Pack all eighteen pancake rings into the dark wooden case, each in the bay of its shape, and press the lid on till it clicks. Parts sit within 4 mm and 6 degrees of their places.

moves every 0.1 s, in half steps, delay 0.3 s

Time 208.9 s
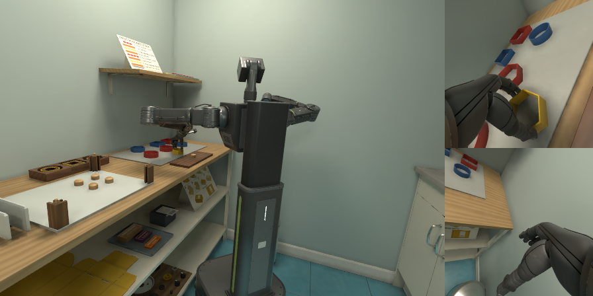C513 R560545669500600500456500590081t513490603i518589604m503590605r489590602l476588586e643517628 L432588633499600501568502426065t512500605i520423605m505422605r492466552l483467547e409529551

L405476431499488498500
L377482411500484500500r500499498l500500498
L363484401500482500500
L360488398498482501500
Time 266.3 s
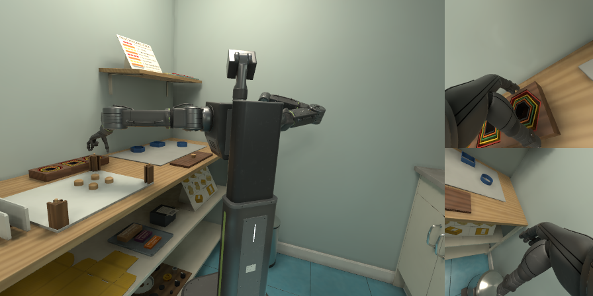C513 R550545626500600500461500592081t513490603i518589604m503590605r489590602l476588586e630517581 L336582565498600500599502489080t513511603i520412605m505411605r492466555l482468550e392529493

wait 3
B505496496
B516488487
L502498504 B528478477
B537469469
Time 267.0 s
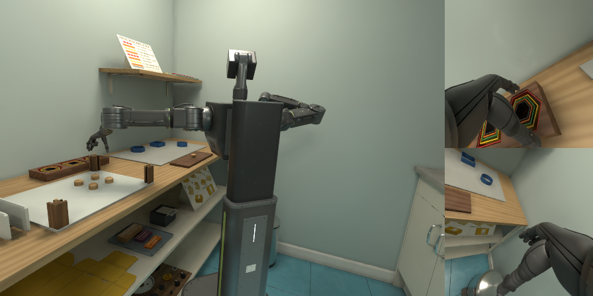C513 R551545626500600500462500592081t513490603i518589604m503590605r489590602l476588586e631517582 L337582565498600500599502489080t513511603i520412605m505411605r492466555l482468550e392529494

B544463463
L504498504 B547461460
B546462461
B542465465
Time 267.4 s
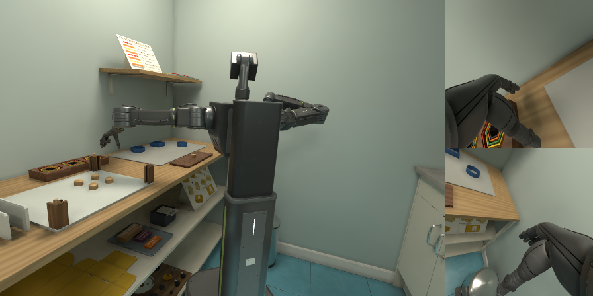C513 R566545642500600500469500595081t513490603i518589604m503590605r489590602l476588586e642518590 L347582598498600500598502480080t513511603i520412605m505411605r492466555l482468550e397529522

B535472471
B524481479
B512490489
hold
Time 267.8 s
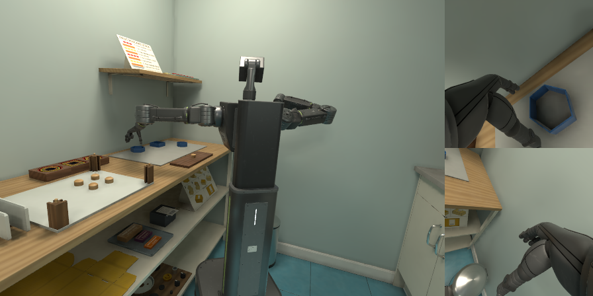C513 R589546660500600500480500598081t513490603i518589604m503590605r489590602l476588586e657517599 L367582640498600500595502470080t513511603i520412605m505411605r492466555l482468550e406529556

hold
hold
hold
hold
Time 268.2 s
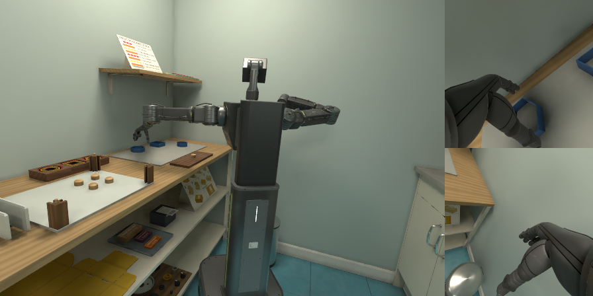C513 R590545659500600500481500598081t513490603i518589604m503590605r489590602l476588586e660517600 L368582643498600501595502469080t513511603i520412605m505411605r492466555l482468550e408529561

hold
hold
hold
hold
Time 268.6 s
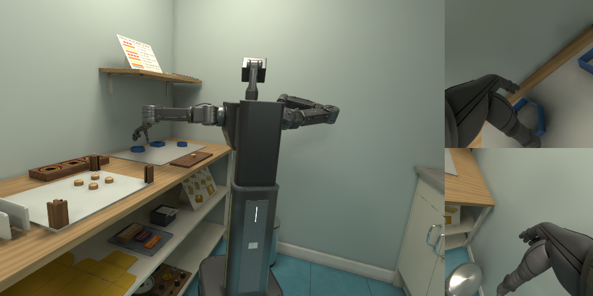C513 R591545661500600500481500598081t513490603i518589604m503590605r489590602l476588586e660517600 L368582644498600500595502469080t513511603i520412605m505411605r492466555l482468550e408529562

hold
hold
hold
hold
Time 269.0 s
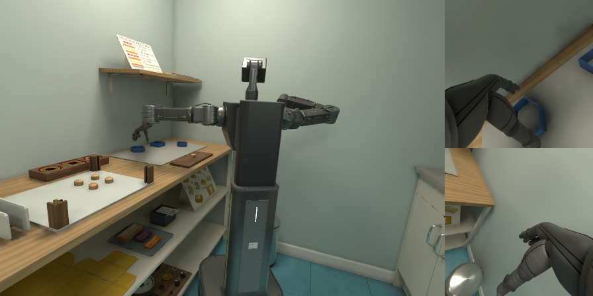C513 R590545660500600500481500598081t513490603i518589604m503590605r489590602l476588586e660517600 L368582644498600500595502469080t513511603i520412605m505411605r492466555l482468550e408529562

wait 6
L503498501
L508494516
L517492538500502500500
L533494575500504500500
L546498606500506500500
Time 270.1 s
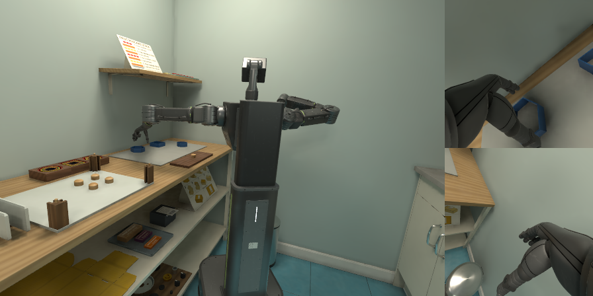C513 R590545660500600500481500598081t513490603i518589604m503590605r489590602l476588586e660517600 L369582644498600500595502469080t513511603i520412605m505411605r492466555l482468550e408529562

L555504627500506500500
L556510635500506500500
L558518634501506502500
L555522629501506502500
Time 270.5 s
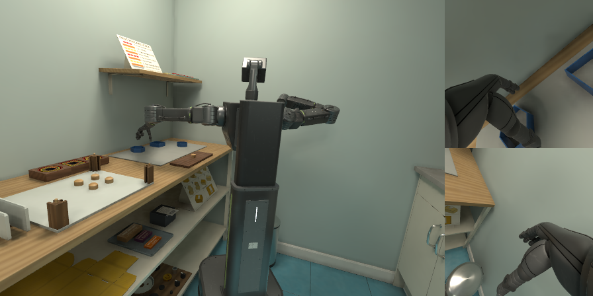C513 R590545660500600500481500598081t513490603i518589604m503590605r489590602l476588586e660517600 L373581657499600500594501467080t513511603i520412605m505411605r492466555l482468550e411531576

L547524604503506501500
L534520572
L519514538
L508506516
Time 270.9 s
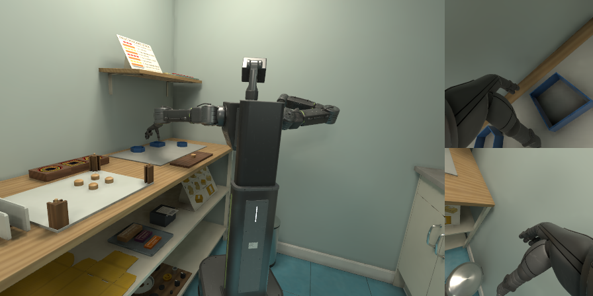C513 R590545660500600500481500598081t513490603i518589604m503590605r489590602l476588586e660517600 L382584679499600500593501464080t513511603i520412605m505411605r492466555l482468550e421534597

L502502504501500502500
hold
hold
L501498497
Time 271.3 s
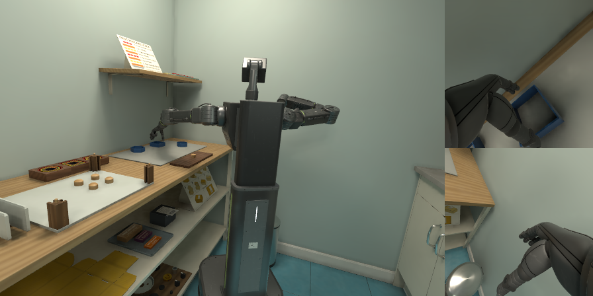C513 R591545660500600500481500598081t513490603i518589604m503590605r489590602l476588586e660517600 L385587686499600501593501463080t513511603i520412605m505411605r492466555l482468550e425535603

hold
hold
hold
hold
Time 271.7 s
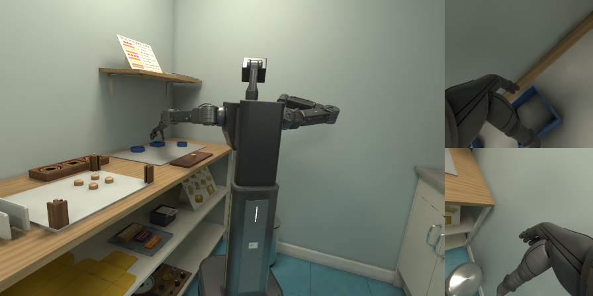C513 R591545660500600500481500598081t513490603i518589604m503590605r489590602l476588586e660517600 L385587686499600500593501462080t513511603i520412605m505411605r492466555l482468550e425535603

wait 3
L499510498e506498508
L497522499
L497528499
L498524496
L501516497
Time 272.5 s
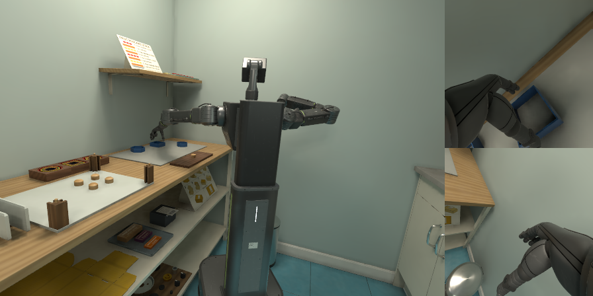C513 R591545660500600500481500598081t513490603i518589604m503590605r489590602l476588586e660517600 L385588686499600501593501462080t513511603i520412605m505411605r492466555l482468550e426535603

hold
L501502497
hold
hold
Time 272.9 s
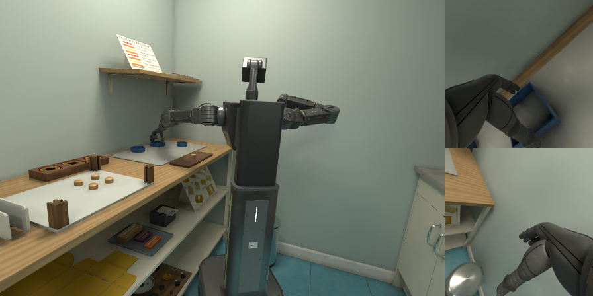C513 R591545660500600500481500598081t513490603i518589604m503590605r489590602l476588586e660517600 L385592686499600500593501462080t513511603i520412605m505411605r492466555l482468550e426537604

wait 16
Lt500491502i500504501m500504500
Lt500489502i500505501m500505500
Li500504500m500505500
Lt500498501i500497499m500505500
Lm500505500
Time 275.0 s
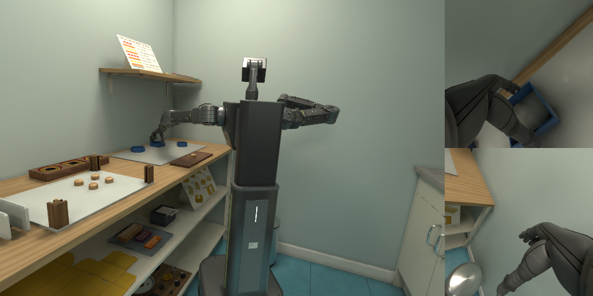C513 R591545660500600500481500598081t513490603i518589604m503590605r489590602l476588586e660517600 L385592686499600501593501462080t513508604i520415606m505413605r492466555l482468550e426537604

Lm500501500
Lt500491501i501500500m500501500
Lt500485502i500503501m500504501r500500498l500499498
L501496497t500482502i500505502m500507501l501500498
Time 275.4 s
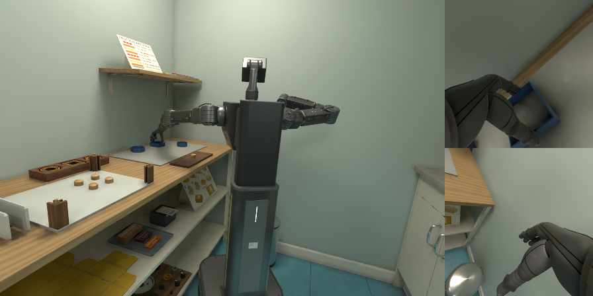C513 R591545660500600500481500598081t513490603i518589604m503590605r489590602l476588586e660517600 L385592686499600501593501463079t513508604i519415606m505417605r492466555l482468550e426537604

L501484497t500485502i499506502m500509501r500500497
L501468497m500509500l501500498
L501448497i500507502r500500498
L498440492r500500498l500500498
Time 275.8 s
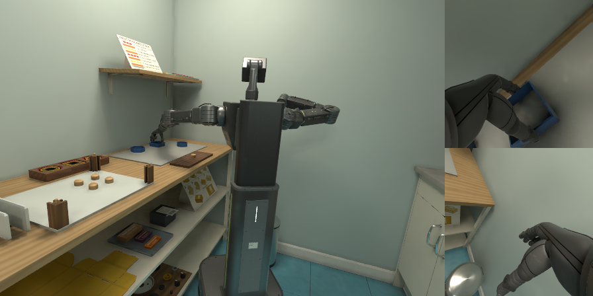C513 R591545660500600500481500598081t513490603i518589604m503590605r489590602l476588586e660517600 L385591686499600501593501462076t513504605i520415606m505416605r492466553l483467548e426536604

L493446477
L481460453500502500500i500505501m500507500r500500498l500500498
L465470417500504500500
L452474385500506500500t501484502r500500498l500499498
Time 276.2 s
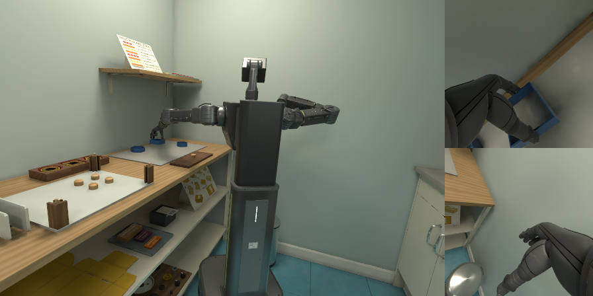C513 R591545660500600500481500598081t513490603i518589604m503590605r489590602l476588586e660517600 L384584686499600501593502463076t512505604i520416606m505417605r492466551l483467546e424533602

L444476365499508498500
L441480355499508498500
L441486355499508498500i499504501r500499498l500499499
L444494360499508498500
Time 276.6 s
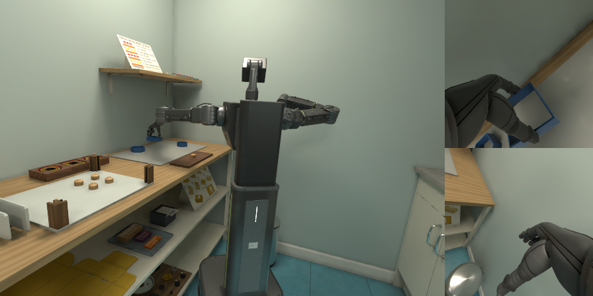C513 R590545660500600500481500598081t513490603i518589604m503590605r489590602l476588586e660517600 L378579670498600501592502460076t512505604i520417606m505417605r492466549l482466544e414531585

L454500386
L468504418499504498500
L484502454r499499499l500499500
hold
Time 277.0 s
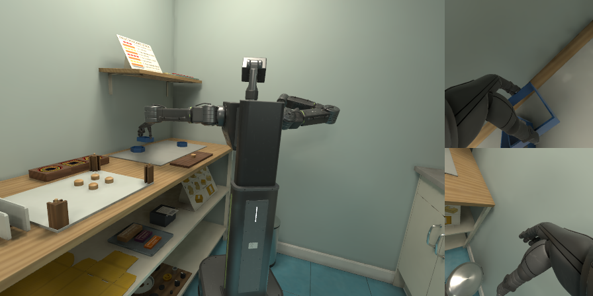C513 R590545660500600500481500598081t513490603i518589604m503590605r489590602l476588586e660517600 L369577648499600501590502456076t512505604i519416606m505417605r492465547l482466543e408529563

hold
hold
hold
hold
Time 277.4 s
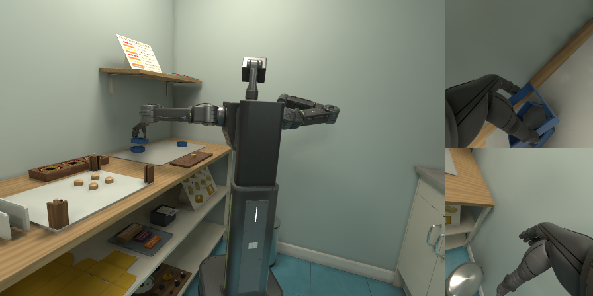C513 R590545660500600500481500598081t513490603i518589604m503590605r489590602l476588586e660517600 L367578642499600501589501455076t513505604i519416606m505417605r491464547l482465543e408528558

B500500506
B500499521
B499497540
B499496553
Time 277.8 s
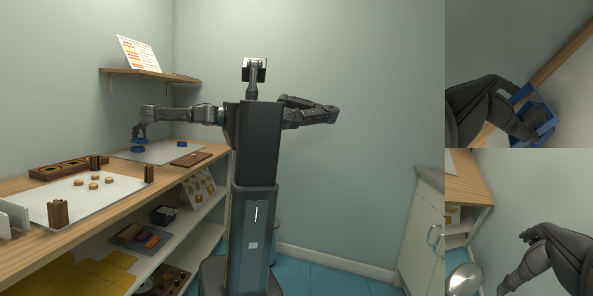C513 R590545661500600500481500598081t513490603i518589604m503590605r489590602l476588586e659517601 L366578641499600500590501456076t513505604i519416606m505417605r491464547l482465543e407528557

B499497557
B499497552
B499498538
B500499518
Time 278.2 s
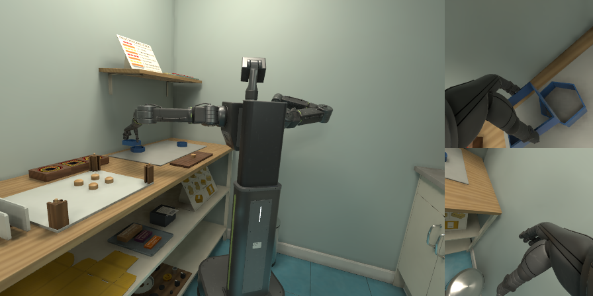C513 R574545667500600500466500594081t513490603i518589604m503590605r489590602l476588586e653517616 L355578614499600500595501470076t513505604i519416606m505417605r491464547l482465543e409528539

hold
hold
L502498499
hold
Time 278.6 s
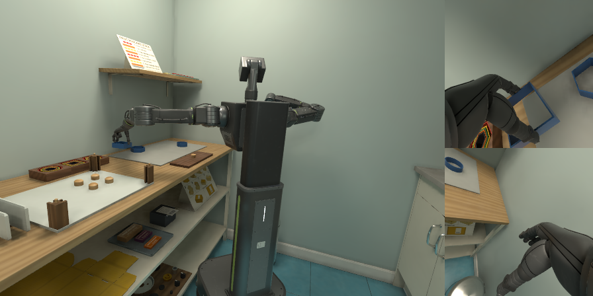C513 R568545668500600500461500592081t513490603i518589604m503590605r489590602l476588586e648517624 L352578604499600500597501475076t513505604i519416606m505417605r491464547l482465543e410528530

Lt500485501i500505501r500499500
hold
hold
hold
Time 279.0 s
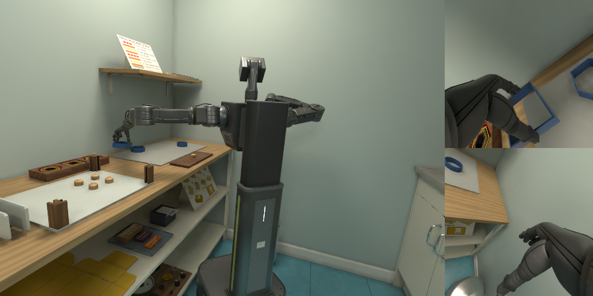C513 R568545668500600500461500592081t513490603i518589604m503590605r489590602l476588586e648517624 L352578605499600500597501474076t513505604i519416606m505417605r491464547l482465543e410528530

L494494479
L481492453500502500500
L462492414500504500500
L447494381500508500500
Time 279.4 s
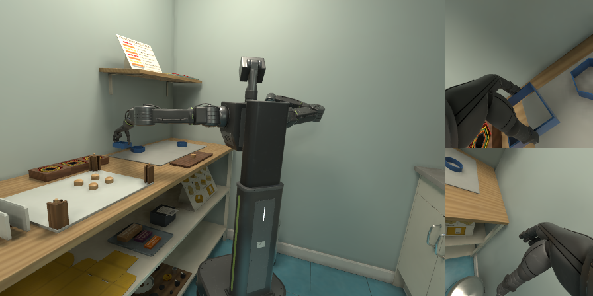C513 R568545669500600500461500592081t513490603i518589604m503590605r489590602l476588586e648517624 L352578604499600500597501474076t512505604i520417606m505417605r491464547l482465543e410528530

L437498360500508500500
L435500352500508500500
L434504350501508502500
L434506350501508502500
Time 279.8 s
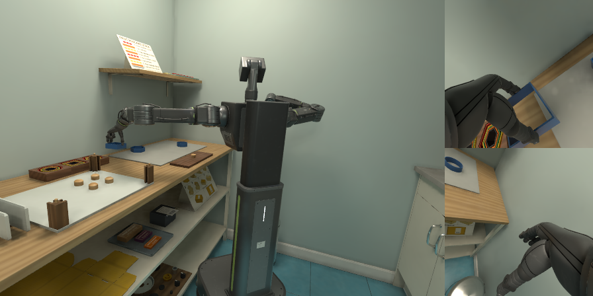C513 R568545668500600500461500592081t513490603i518589604m503590605r489590602l476588586e648517624 L343577585499600500596501470076t512505604i520417606m505417605r491464547l482465543e412526520

L434508350501508502500
L431510349500508500500
L432514351498508501500
L435518356499508503500
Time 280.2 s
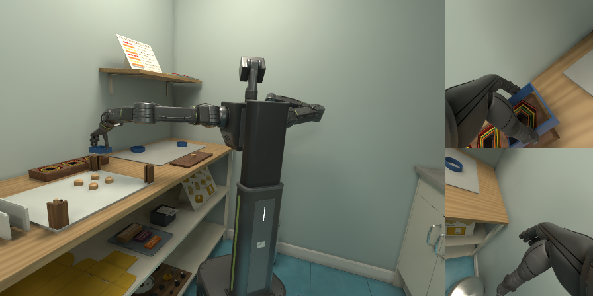C513 R568545668500600500461500592081t513490603i518589604m503590605r489590602l476588586e648517624 L334579563499600501594501466076t512505604i520417606m505417605r491464547l482465543e416524511

L448518383499506503500
L464514415
L480508452499502503500
hold
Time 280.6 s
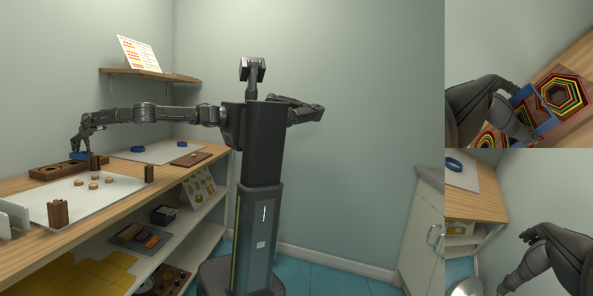C513 R568545668500600500461500592081t513490603i518589604m503590605r489590602l476588586e648517624 L322582538500600501593501462076t512505604i520417606m505417605r491464547l482465543e415525512

hold
hold
hold
hold
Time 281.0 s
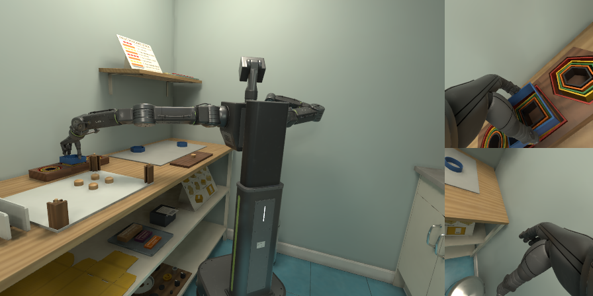C513 R568545668500600500461500592081t513490603i518589604m503590605r489590602l476588586e648517624 L320583534499600501592501461076t512505604i520417606m505417605r491464547l482465543e414527515

hold
hold
L504496500
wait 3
L500504500507498496500
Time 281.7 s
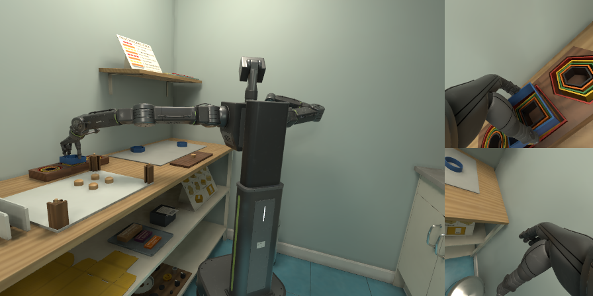C513 R568545668500600500461500592081t513490603i518589604m503590605r489590602l476588586e648517624 L320583534499600500592501461076t512505604i520417606m505417605r491464547l482465543e414527515

L496506500513498494500
L496504500513498496500
L497498499t501484502i500504501
hold
L501496497500500500500
